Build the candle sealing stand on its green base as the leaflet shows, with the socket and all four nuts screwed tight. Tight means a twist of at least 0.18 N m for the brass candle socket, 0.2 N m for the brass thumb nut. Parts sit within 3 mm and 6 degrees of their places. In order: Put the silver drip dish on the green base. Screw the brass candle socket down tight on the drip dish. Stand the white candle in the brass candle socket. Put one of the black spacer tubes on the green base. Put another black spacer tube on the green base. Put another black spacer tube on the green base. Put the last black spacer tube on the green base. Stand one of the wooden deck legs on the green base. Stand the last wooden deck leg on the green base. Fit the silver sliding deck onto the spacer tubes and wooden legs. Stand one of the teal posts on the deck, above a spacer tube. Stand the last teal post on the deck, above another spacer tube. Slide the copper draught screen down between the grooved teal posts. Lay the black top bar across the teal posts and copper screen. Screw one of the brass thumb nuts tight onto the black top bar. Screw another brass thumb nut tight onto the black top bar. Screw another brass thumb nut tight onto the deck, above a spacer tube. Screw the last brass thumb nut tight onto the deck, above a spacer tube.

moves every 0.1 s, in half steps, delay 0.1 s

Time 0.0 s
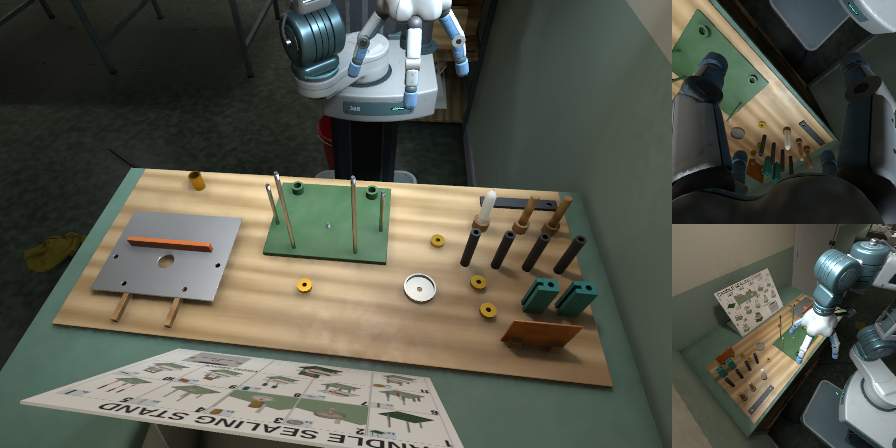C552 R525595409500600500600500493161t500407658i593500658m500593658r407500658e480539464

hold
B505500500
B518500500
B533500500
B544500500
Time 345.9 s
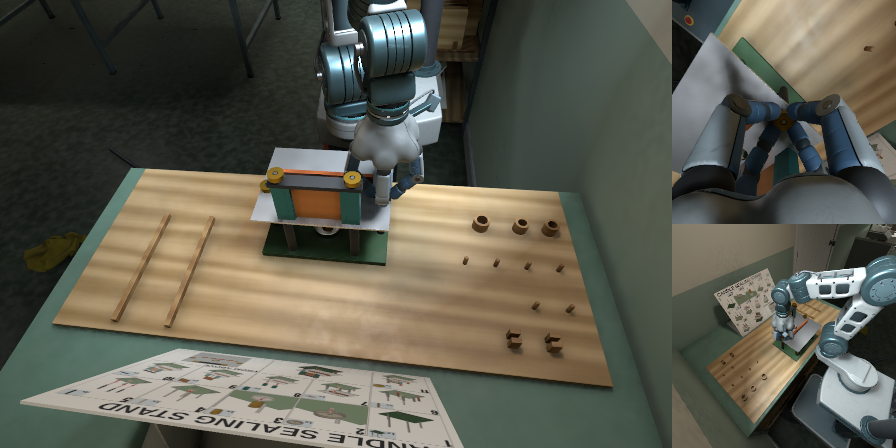C552 R512628367500600500480500402019t500481656i518500657m500519657r481500655e499539435

R500500500500498500500
hold
hold
hold
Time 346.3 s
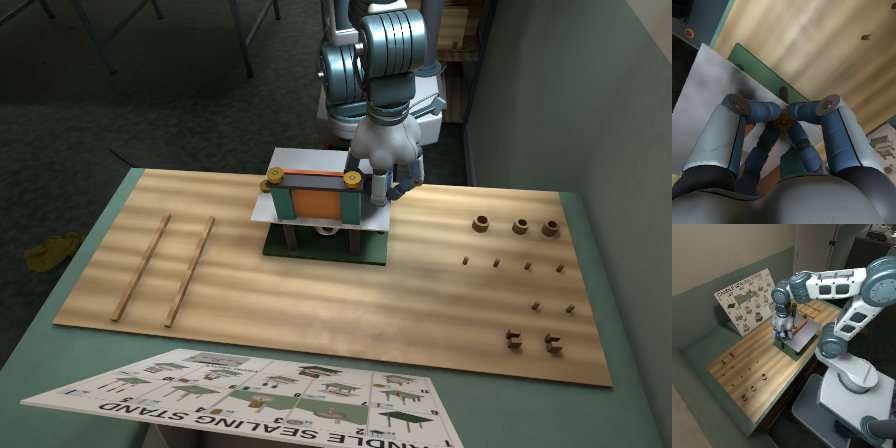C552 R512628367500600500477500403018t500482656i518500656m500519657r481500655e499539435

hold
Rt500524486i465500475m500463473r532500479
Rt500511495i483500491m500481490r516500492
Rt500499500i501500500m500501500r499500500
Rt500497500i503500500m500503500r497500500
Rt500496500i504500500m500504500r496500500
Rt500494500i507500500m500508500r493500501
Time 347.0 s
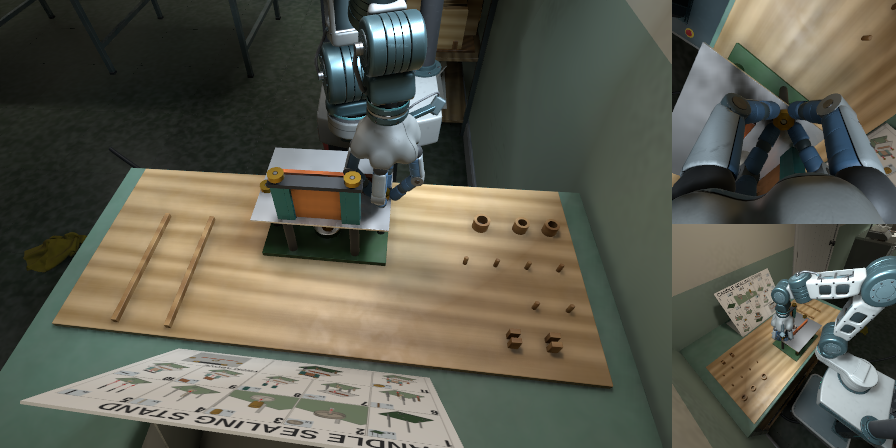C552 R512628367500600500477500403024t500479657i521500657m500521658r478500656e499539435

Rt500494500m500508499r493500501
Rt500496501m500508500r497500501
Rm500503500
Rm500500501
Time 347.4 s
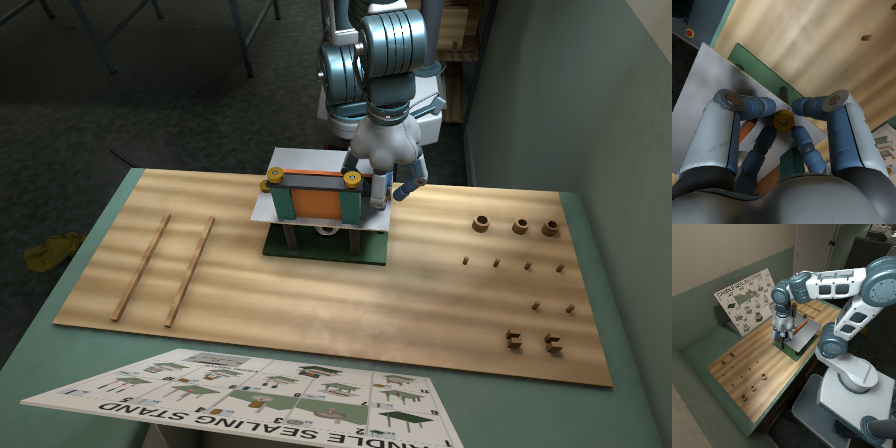C552 R513628367500600500477500403037t500473657i527500657m500529657r472500657e499539435

Rm500498500
Rt500499500r499500500
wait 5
R500502500
hold
hold
R500480500t500489500i510500500m500509500r491500500
R499458501t500485500i512500500m500514500r489500500
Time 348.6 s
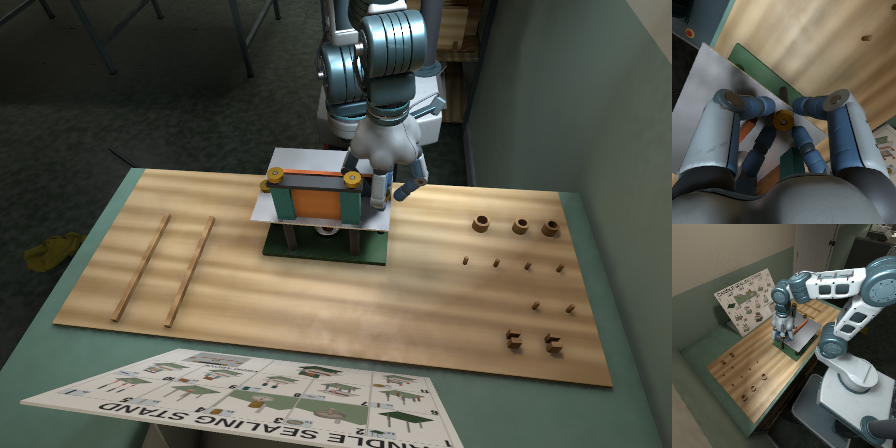C552 R513628367500600500477500403037t500472657i527500657m500528657r472500657e499539434

R498430504t500489500m500511500
R496414507t500497500m500505500
R494406514503498500500
R488408522503496500500
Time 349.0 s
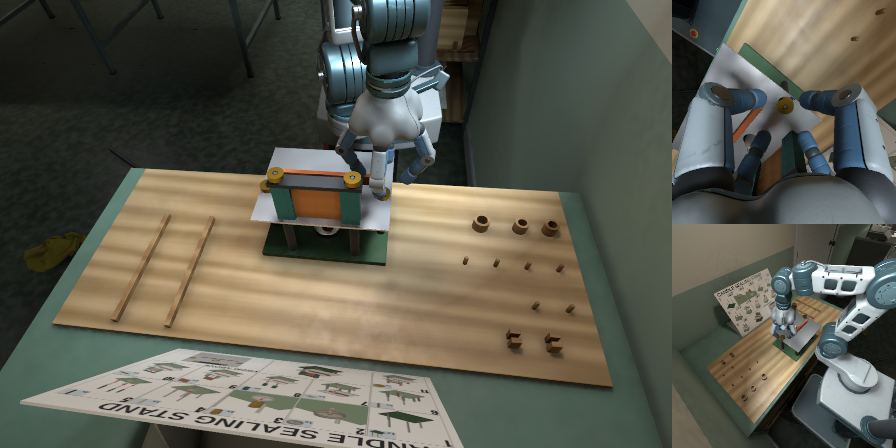C552 R512615368500600499477499403062t500459657i539500657m500540657r461500657e498540439

R482410533500494500500
R477414543500492500500
R476420550503492500500
R476428550503490500500
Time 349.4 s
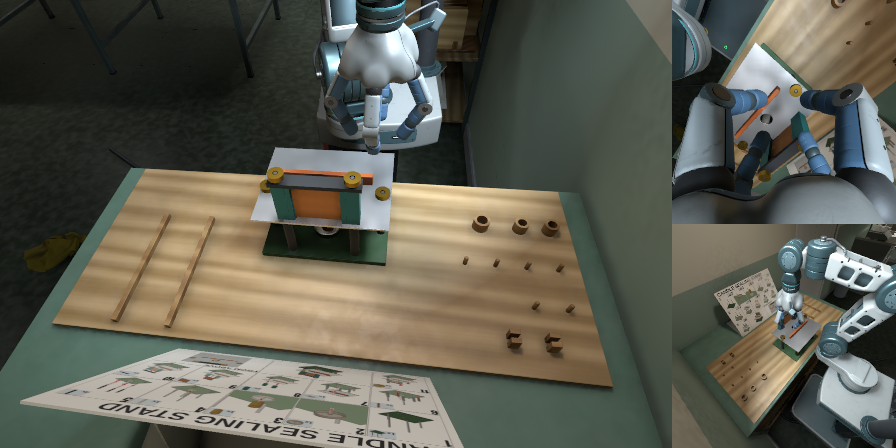C552 R508594376500600499481499402061t500460657i539500657m500540657r461500657e496542447

R479444542
R482460531501494501500
R491478517
hold
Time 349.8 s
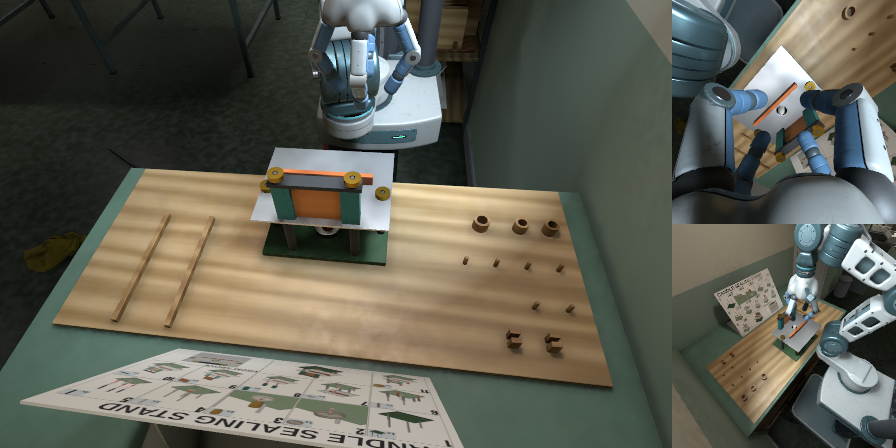C552 R504583384500600500486500401061t500460657i539500657m500540657r461500657e494544451

hold
hold
hold
hold
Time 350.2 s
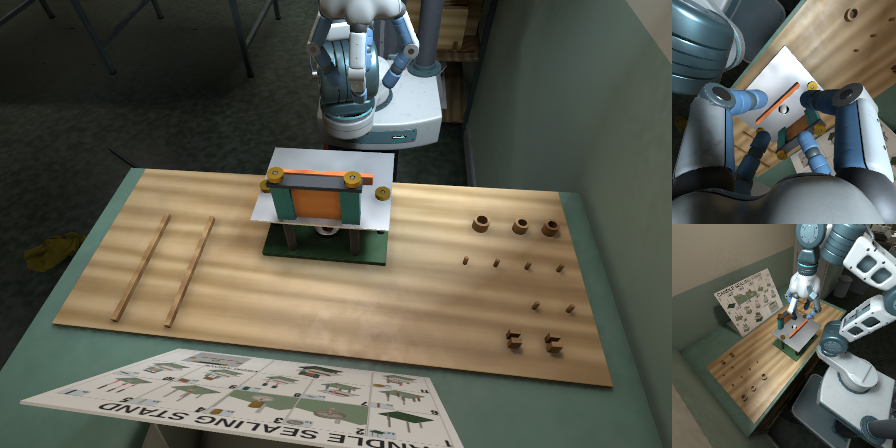C552 R504583384500600500486500401061t500460657i539500657m500540657r461500657e494544451

hold
hold
hold
hold
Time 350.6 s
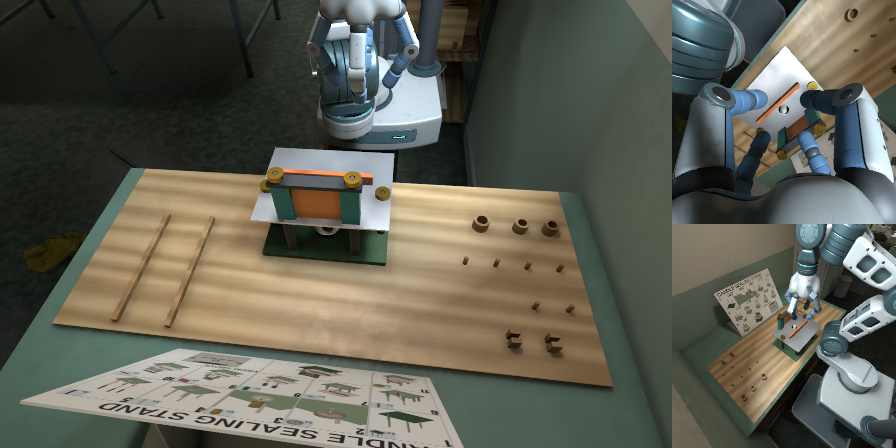C552 R504583384500600500486500401061t500460657i539500657m500540657r461500657e494544451

hold
hold
hold
hold
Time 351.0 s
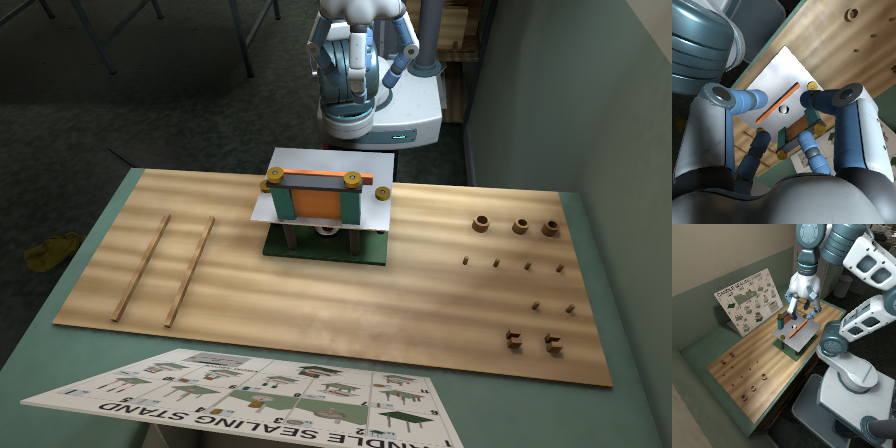C552 R504583384500600500487500401061t500460657i539500657m500540657r461500657e494544451

done
